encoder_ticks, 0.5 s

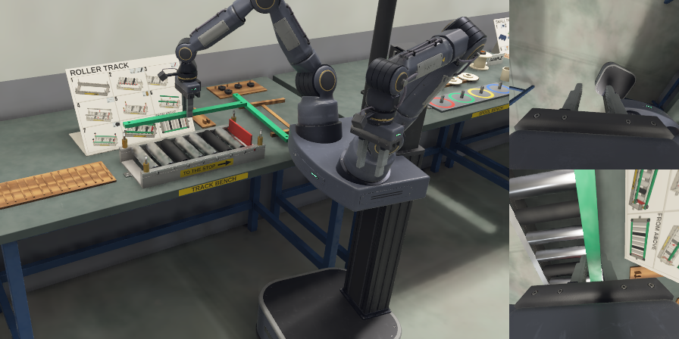R joints -12 34 -41 94 4 52 -32, 464 -363 142, -1 0 -100, 12 -99 0, 23. L joints -16 -15 -38 99 -27 85 -1, 269 447 332, 0 0 -100, 34 -94 0, 43. Torso joints 581. Base. Camera 1013 1426 981, -36 -79 -49, -92 38 6
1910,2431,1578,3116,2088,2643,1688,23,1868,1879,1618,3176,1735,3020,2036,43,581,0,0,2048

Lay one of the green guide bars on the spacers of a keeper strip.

1936,2465,1604,3068,2100,2650,1661,14,1868,1878,1618,3176,1735,3020,2036,43,581,0,0,2048
